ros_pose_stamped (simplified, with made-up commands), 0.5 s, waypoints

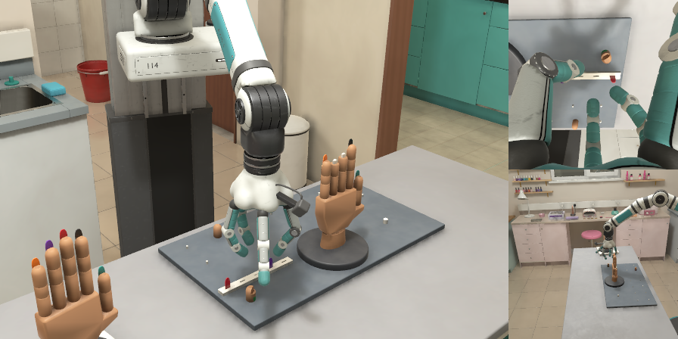R 732 28 117, -1 0 -100, -56 -83 1, 45, tips 0 -30 147, 111 -36 131, 18 25 147, -18 25 147, -111 -36 131. Base. Camera 1578 -270 685, -86 29 -43, 32 95 1
pose: {position: {x: 0.7316, y: 0.0282, z: 0.1172}, orientation: {x: 0.956, y: -0.294, z: -0.005, w: 0.001}}
gripper: {position: 0.0447}
thumb: {thumb_x: 0.0000, thumb_y: -0.0303, thumb_z: 0.1468}
index: {index_x: 0.1113, index_y: -0.0361, index_z: 0.1307}
middle: {middle_x: 0.0178, middle_y: 0.0246, middle_z: 0.1466}
ring: {ring_x: -0.0180, ring_y: 0.0246, ring_z: 0.1469}
little: {little_x: -0.1113, little_y: -0.0363, little_z: 0.1306}
base: {forward: 0.0000, left: 0.0000, turn_left: 0.000}

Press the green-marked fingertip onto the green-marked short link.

pose: {position: {x: 0.7417, y: 0.0064, z: 0.0892}, orientation: {x: 0.911, y: -0.412, z: 0.000, w: 0.001}}
gripper: {position: 0.0446}
thumb: {thumb_x: 0.0000, thumb_y: -0.0304, thumb_z: 0.1468}
index: {index_x: 0.1132, index_y: -0.0367, index_z: 0.1287}
middle: {middle_x: 0.0178, middle_y: 0.0247, middle_z: 0.1466}
ring: {ring_x: -0.0180, ring_y: 0.0244, ring_z: 0.1470}
little: {little_x: -0.1133, little_y: -0.0369, little_z: 0.1285}
base: {forward: 0.0000, left: -0.0001, turn_left: 0.000}
